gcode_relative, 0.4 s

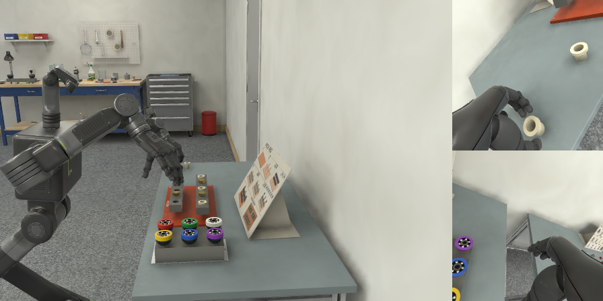R 473 -429 322, 0 0 -100, 88 -47 0, 96, tips 15 -12 123, 21 106 124, 4 106 125, -13 107 122, -28 104 102. L 439 671 40, 0 0 -100, -91 41 0, 43, tips 15 -18 124, 23 -76 125, 6 -76 125, -10 -40 66, -22 -39 60. Base. Camera 579 -1568 706, 7 96 -26, 100 -7 -1

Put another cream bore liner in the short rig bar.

T1 G91 G1 X-0.1 Y-0.3 Z-0.1
T2 G91 G1 X0.3 Y0.0 Z-3.5 A0.0 B0.0 C0.0 S13.0
T2 M100 (thumb) 0.1 -4.4 -0.7
T2 M100 (index) 0.1 2.4 -0.8
T2 M100 (middle) 0.0 3.4 -0.6
